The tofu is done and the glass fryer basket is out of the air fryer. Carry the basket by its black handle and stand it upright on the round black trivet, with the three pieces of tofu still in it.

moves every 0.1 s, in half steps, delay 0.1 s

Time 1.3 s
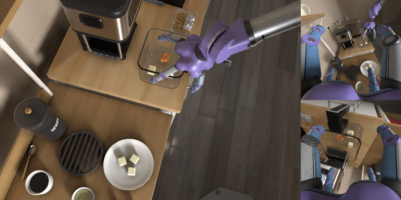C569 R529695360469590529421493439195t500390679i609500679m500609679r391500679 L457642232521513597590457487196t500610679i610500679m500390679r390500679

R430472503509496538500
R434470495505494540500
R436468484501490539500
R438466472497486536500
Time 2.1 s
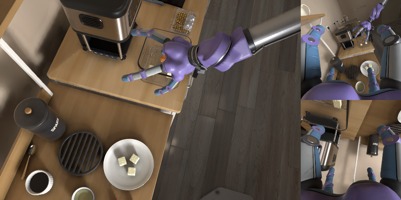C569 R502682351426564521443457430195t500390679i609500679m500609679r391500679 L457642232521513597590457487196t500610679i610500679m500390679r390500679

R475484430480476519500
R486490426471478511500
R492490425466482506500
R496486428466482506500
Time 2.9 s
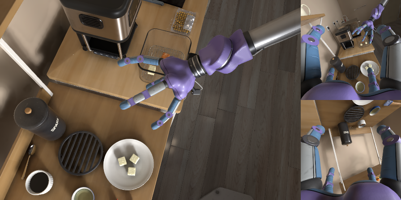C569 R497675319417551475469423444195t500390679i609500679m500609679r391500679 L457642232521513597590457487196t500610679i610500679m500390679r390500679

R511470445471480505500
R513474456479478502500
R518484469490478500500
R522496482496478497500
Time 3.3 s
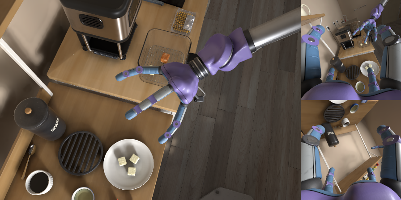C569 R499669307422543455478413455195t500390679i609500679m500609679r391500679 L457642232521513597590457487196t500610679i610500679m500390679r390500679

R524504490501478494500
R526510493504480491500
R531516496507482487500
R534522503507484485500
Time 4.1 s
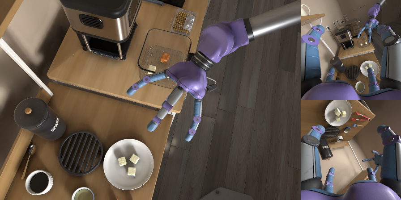C569 R515678308446561442474423442195t500390679i609500679m500609679r391500679 L457642232521513597590457487196t500610679i610500679m500390679r390500679

R542538535517492475500
R543538541519494473500
R543536549519498473500
R542534555521500474500
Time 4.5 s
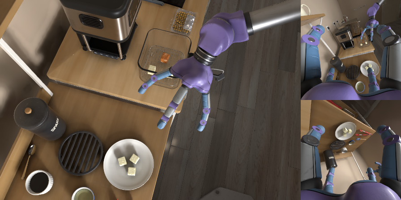C569 R523686315460575448465434433195t500390679i609500679m500609679r391500679 L457642232521513597590457487196t500610679i610500679m500390679r390500679

R542532559523504474500
R539530562525506474500
R537524562525506476500
R531518559523506478500
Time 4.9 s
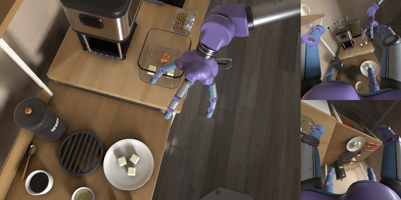C569 R532693329473589462452454425195t500390679i609500679m500609679r391500679 L457642232521513597590458487196t500610679i610500679m500390679r390500679

R523512549518506483500
R518508536514506489500
R510506520509504494500
hold
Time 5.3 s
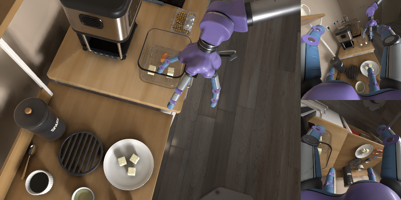C569 R537696339481595474444468423195t500390679i609500679m500609679r391500679 L457642232521513597590457487196t500610679i610500679m500390679r390500679

hold
hold
R500502500
R500512500498498502500
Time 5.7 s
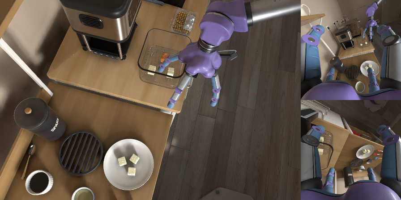C569 R538696339482595475444469423195t500390679i609500679m500609679r391500679 L457642232521513597590457487196t500610679i610500679m500390679r390500679

R501526504493496503500
R503534515491496506500
R507534526490496508500
R514522541
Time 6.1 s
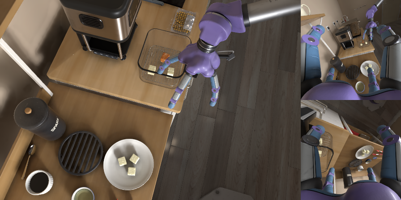C569 R538702341480593470447464423195t500390679i609500679m500609679r391500679 L456642232521513597590457487196t500610679i610500679m500390679r390500679

R520508557498498502500
R522500563502498500500
R521500569
R518494567498500502500t500495498
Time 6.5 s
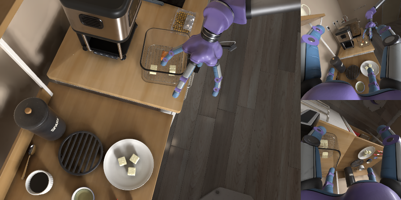C569 R542703352479592468448462424195t500394680i609500679m500609679r391500679 L457642232521513597590457487196t500610679i610500679m500390679r390500679

R515490562491502504500
R513486558488504510500t500494498
R512484553486504511500t500494498
R510486545486502510500
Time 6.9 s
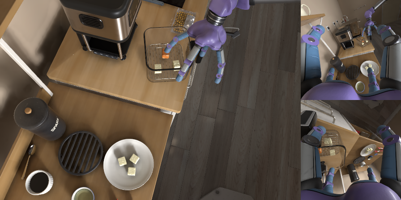C569 R545700365472588460448452430195t500393680i609500679m500609679r391500679 L457641232521513597590458487196t500610679i610500679m500390679r390500679

R507490540488502508500t500493497
R505492536491502506500
R503492535490500508500
R501488537492500511500
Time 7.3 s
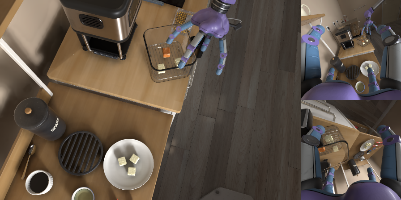C569 R546698372468583455448444435195t500390679i609500679m500609679r391500679 L457641232521513597590458487196t500610679i610500679m500390679r390500679

R505482538491500513500t500504499i494500500m500494500r506500500
R529478538489500514500t500513500i488500500m500488500r512500500
R552478535487498516500t500512500i489500500m500489500r511500500
R563492533485504515500t500510500i489500499m500489499r511500499
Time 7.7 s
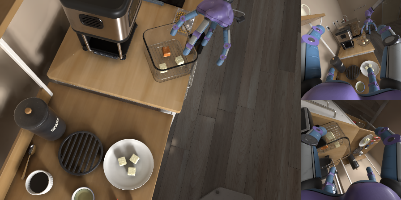C569 R552693380459575448454433442179t500401679i599500679m500599679r401500679 L457642232521513597590457487196t500610679i610500679m500390679r390500679

R557510533483510513500t500506500i489500499m500489499r511500499
R547524544486518511500t500505500i489500500m500489500r511500500
R540530557490526510500t500505500i488500500m500488500r512500500
R530532555494530511500t500507500i487500500m500487500r513500500
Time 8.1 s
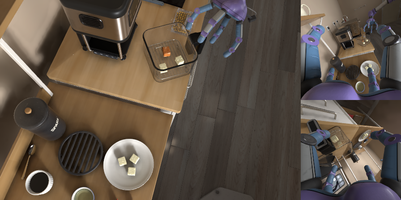C569 R562697390445565447453424455158t500408679i586500679m500586679r414500679 L456642232521513597590457487196t500610679i610500679m500390679r390500679

R519534549496530511500t500508500i489500500m500489500r511500500
R512536543496530511500t500509500i495500500m500495500r505500500
R513538537493532513500t500509500i497500500m500497500r503500500
R516536534493530513500t500509500i498500500m500498500r502500500
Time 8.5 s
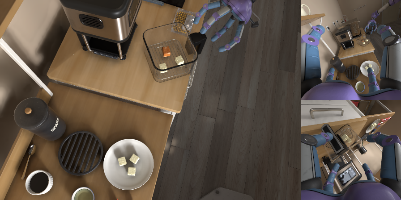C569 R565704399429557458452418469138t500419679i577500679m500577679r423500679 L457642232521513597590457487196t500610679i610500679m500390679r390500679

R508530522496524509500t500501500i492500500m500492500r508500500
R500526512497516506500t500509500i479500498m500479498r521500498
R496526509497514506500t500502500i496500500m500496500r504500500
R494526509495514505500i506500500m500506500r494500500
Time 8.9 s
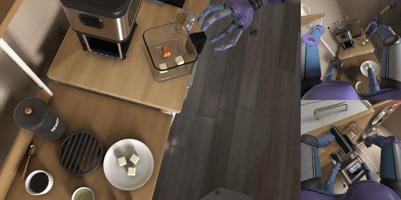C569 R566710403421551467454414479116t500427679i563500678m500563678r437500678 L457642232521513597590457487196t500610679i610500679m500390679r390500679

R495524507495512505500i512500501m500512501r488500501
R495514503
hold
hold
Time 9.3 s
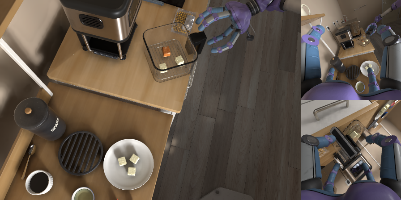C569 R565713404418548470455412483129t500425679i574500679m500574679r426500679 L457642232521513597590458487196t500610679i610500679m500390679r390500679

hold
R493512497500502500500
R483522493500504500500
R478530488500504500500
R476530487500504500500
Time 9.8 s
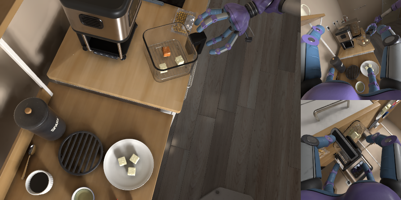C569 R563716403417548471454412484129t500425679i574500679m500574679r426500679 L457642232521513597590457487196t500610679i610500679m500390679r390500679

R478524490
R483514495500502500500
R485506495
R487504493
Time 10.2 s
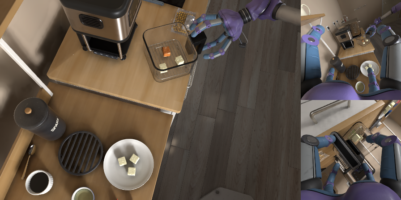C569 R559720401417548472454412485129t500425679i574500679m500574679r426500679 L457642232521513597590457487196t500610679i610500679m500390679r390500679

R491502496
R496502499
hold
Rt500505500i495500500m500495500r505500500
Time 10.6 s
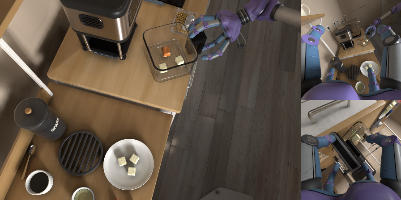C569 R557721401417549473453413485130t500425679i574500679m500574679r426500679 L457641232521513597590458487196t500610679i610500679m500390679r390500679

hold
Rt500505500i495500500m500495500r505500500
Rt500505500i495500500m500495500r505500500
Rt500505500i495500500m500495500r505500500
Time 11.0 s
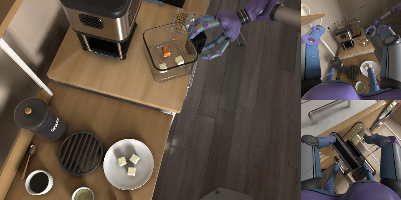C569 R557721401417549473453413485123t500427679i570500679m500570679r430500679 L457642232521513597590458487196t500610679i610500679m500390679r390500679

Ri495500500m500495500r505500500
Rt500501500i495500500m500495500r505500500
Ri495500500m500495500r505500500
Ri495500500m500495500r505500500
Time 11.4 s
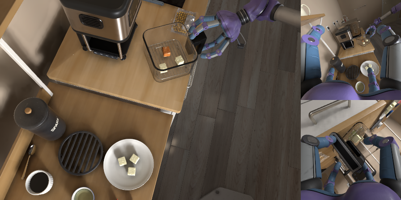C569 R557721401417549473453413485117t500427679i564500679m500564679r436500679 L457642232521513597590457487196t500610679i610500679m500390679r390500679

Rt500501500i495500500m500495500r505500500
Ri495500500m500495500r505500500
Rt500501500i495500500m500499500r505500500
Ri495500500r505500500
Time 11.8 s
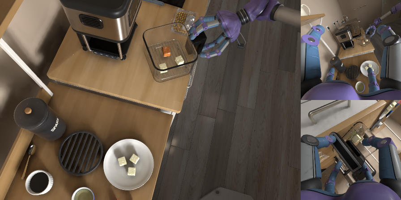C569 R557721401417549473453413485115t500426678i559500679m500560679r441500679 L457642232521513597590457487196t500610679i610500679m500390679r390500679

Ri495500500m500501500r505500500
Ri495500500r505500500
Ri495500500r505500500
Ri495500500r505500500
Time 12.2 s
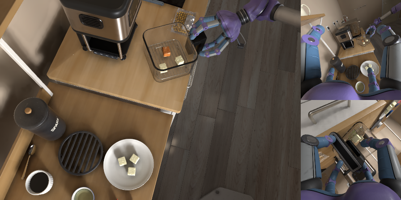C569 R557721401417549473453413485116t500426678i553500679m500561679r447500679 L457642232521513597590458487196t500610679i610500679m500390679r390500679

Ri495500500r505500500
Ri495500500r505500500
Ri495500500r505500500
Ri495500500r505500500
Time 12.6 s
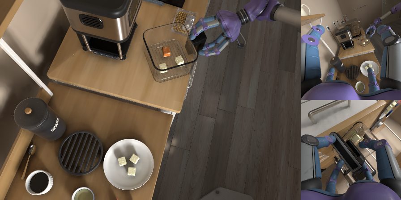C569 R557721401417549473453413485116t500426678i548500679m500561679r452500679 L457642232521513597590458487196t500610679i610500679m500390679r390500679

Ri495500500r505500500
Ri495500500r505500500
Ri495500500r505500500
Ri495500500r505500500
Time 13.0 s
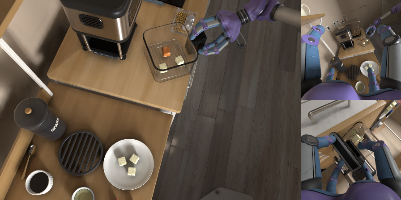C569 R557721401417549473453413485116t500426678i541500679m500561679r459500679 L457642232521513597590458487196t500610679i610500679m500390679r390500679

Ri495500500r505500500
Ri495500500r505500500
Ri495500500r505500500
Ri495500500r505500500
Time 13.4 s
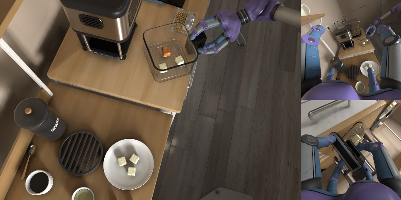C569 R557721401417549473453413485116t500426678i536500679m500561679r464500679 L457642232521513597590458487196t500610679i610500679m500390679r390500679

Ri495500500r505500500
Ri495500500r505500500
Ri494500500r505500500
Ri494500500r506500500
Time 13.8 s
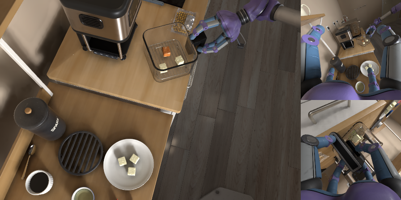C569 R557721401417549473453413485116t500426678i531500679m500561679r469500679 L457642232521513597590458487196t500610679i610500679m500390679r390500679

Ri494500500r506500500
Ri494500500r506500500
Ri494500500r506500500
Ri494500500r506500500
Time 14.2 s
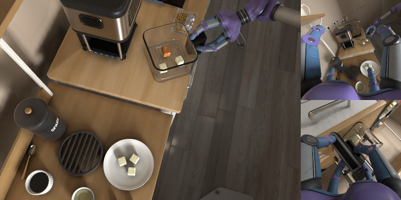C569 R557721401417549473453413485116t500426678i524500679m500561679r476500679 L457642232521513597590458487196t500610679i610500679m500390679r390500679

Ri494500500r506500500
Ri494500500r506500500
Ri496500499r502500499
Rt500512500i484500491m500484497r516500491
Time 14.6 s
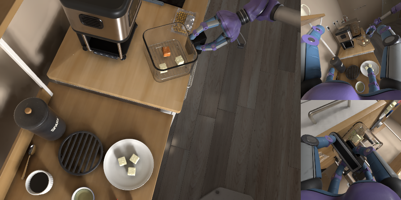C569 R557721401417549473453413485116t500426678i519500680m500561679r481500680 L457642232521513597590458487196t500610679i610500679m500390679r390500679

Rt500524497i471500480m500468491r529500480
Rt500533494i462500470m500457484r539500470
hold
Rr536499473
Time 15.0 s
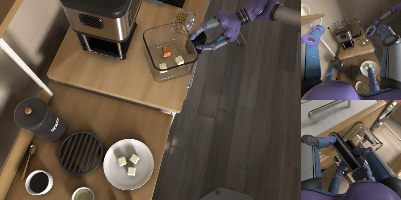C569 R557721400418550473453413485111t500428678i515501678m500558678r485501678 L457642232521513597590457487196t500610679i610500679m500390679r390500679

Ri465499473
Rm500460486
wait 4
R502498498
hold
